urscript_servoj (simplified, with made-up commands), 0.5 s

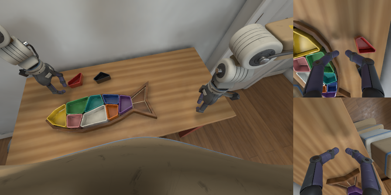R joints 100 33 -118 127 -67 -7 21, 292 -234 959, 0 0 -100, -94 35 0, 16, tips 0 -16 146, 0 16 147. L joints 97 56 -114 97 -68 0 -45, 386 407 952, 4 -1 -100, 100 8 4, 15, tips 0 16 146, 0 -16 147. Torso joints 600. Base. Head 0 63. Camera 81 1 1449, 45 0 -89, 0 -100 0
right: servoj([1.7493, 0.5763, -2.0517, 2.2173, -1.1742, -0.1161, 0.3674])
right: rq_move(223)
right: set_thumb([0.000, -0.016, 0.146])
right: set_index([0.000, 0.016, 0.147])
left: servoj([1.6939, 0.9786, -1.9950, 1.6893, -1.1945, 0.0057, -0.7924])
left: rq_move(224)
left: set_thumb([0.000, 0.016, 0.146])
left: set_index([0.000, -0.016, 0.147])
set_torso([0.600])
set_base([0.000, 0.000, 0.0000])
set_head([-0.0014, 1.0978])

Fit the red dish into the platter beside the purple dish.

right: servoj([1.7499, 0.5774, -2.0514, 2.2219, -1.1744, -0.1176, 0.3709])
right: set_thumb([0.000, -0.017, 0.146])
left: servoj([1.5818, 0.7171, -1.9688, 1.2659, -1.1732, 0.0880, -0.6267])
left: rq_move(225)
set_base([0.000, 0.000, 0.0001])
